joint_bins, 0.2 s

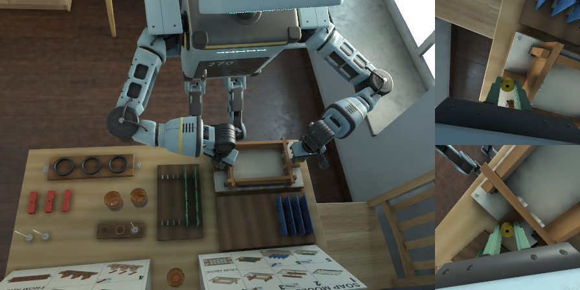R joints 97 31 -87 112 -106 90 -64, 422 -99 853, 0 0 -100, 57 82 0, 26. L joints 94 48 -80 113 -105 90 64, 448 217 855, -1 0 -100, 0 -100 0, 26. Torso joints 423. Base. Camera 861 -299 1914, -43 18 -88, 18 98 11

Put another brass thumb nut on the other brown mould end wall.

126 128 127 127 126 126 127 0 126 127 127 127 126 126 128 0 128 128 128 128
